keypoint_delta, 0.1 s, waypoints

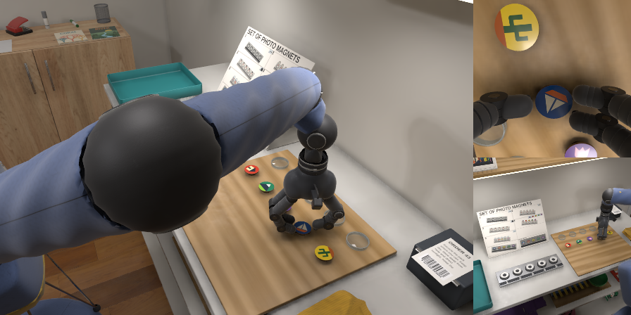R 159 645 634, 0 100 1, -100 0 3, 39, tips 0 -31 159, 15 30 160, -15 29 160. Base. Camera 672, 0 57 82, 100 0 0

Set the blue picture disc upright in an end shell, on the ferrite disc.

R500502500504501501495501501t500500500i500500500m500500500 B500501500
